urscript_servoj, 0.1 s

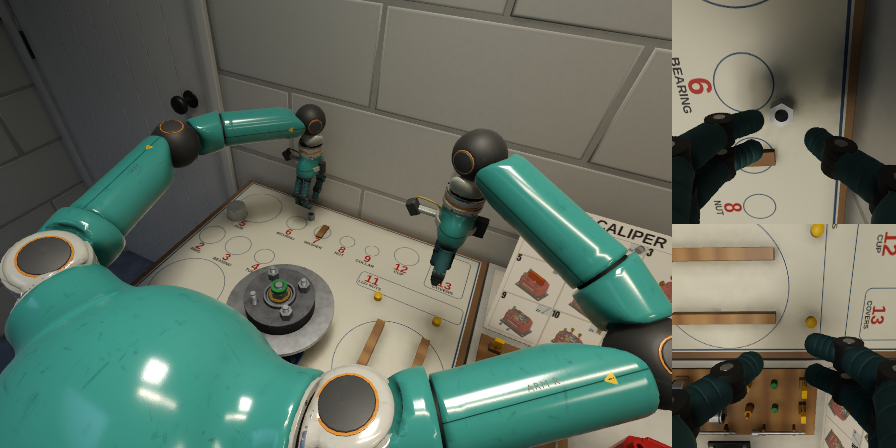R joints 115 88 -58 117 114 -105 59, 420 -265 212, -1 0 -100, 100 3 -1, 28, tips 0 -23 145, 12 22 147, -12 22 146. L joints 119 42 -83 59 -80 87 36, 646 114 71, 0 0 -100, 99 -12 0, 27, tips 0 23 145, 12 -21 146, -12 -22 146. Torso joints 374. Base. Camera -62 -261 710, 68 28 -67, 42 -91 5
servoj([2.0020, 1.5401, -1.0037, 2.0362, 1.9870, -1.8326, 1.0244]) # right
rq_move(199) # right
set_thumb([0.000, -0.023, 0.145]) # right
set_index([0.012, 0.022, 0.147]) # right
set_middle([-0.012, 0.022, 0.146]) # right
servoj([2.0807, 0.7339, -1.4569, 1.0250, -1.4038, 1.5264, 0.6215]) # left
rq_move(200) # left
set_thumb([0.000, 0.023, 0.145]) # left
set_index([0.012, -0.021, 0.146]) # left
set_middle([-0.012, -0.022, 0.146]) # left
set_torso([0.374])
set_base([0.000, 0.000, 0.0000])

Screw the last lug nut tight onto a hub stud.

servoj([2.0018, 1.5397, -1.0038, 2.0354, 1.9867, -1.8328, 1.0242]) # right
set_middle([-0.012, 0.021, 0.146]) # right
servoj([2.0531, 0.7269, -1.4638, 1.0339, -1.4166, 1.4960, 0.6429]) # left
rq_move(201) # left
set_middle([-0.012, -0.021, 0.147]) # left
